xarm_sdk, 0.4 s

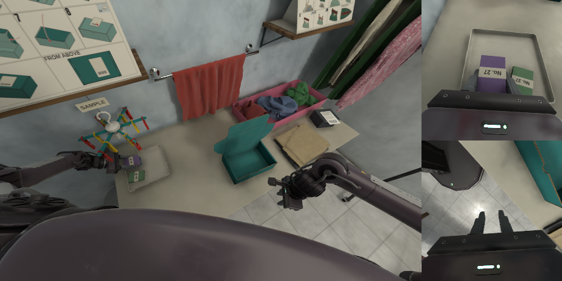R 314 -256 127, 0 1 -100, 100 -3 0, 30. L 395 509 38, 42 -61 -67, -82 -58 1, 52. Base. Head 10 55. Camera 126 14 761, 56 10 -82, 17 -99 0
right.set_servo_cartesian([313.9, -256.1, 126.6, -179.8, -0.3, 88.0])
right.set_gripper_position(234)
left.set_servo_cartesian([395.2, 509.3, 37.6, 178.9, -47.7, -53.9])
left.set_gripper_position(401)
base.move(0.0, 0.0, 0.0)
head.move(9.9, 55.0)

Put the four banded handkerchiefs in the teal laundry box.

right.set_servo_cartesian([313.0, -256.4, 126.8, -179.9, -0.4, 88.0])
left.set_servo_cartesian([340.3, 472.0, 43.2, 179.4, -47.8, -64.9])
left.set_gripper_position(359)
base.move(0.0, -0.1, 0.0)
head.move(9.8, 55.0)
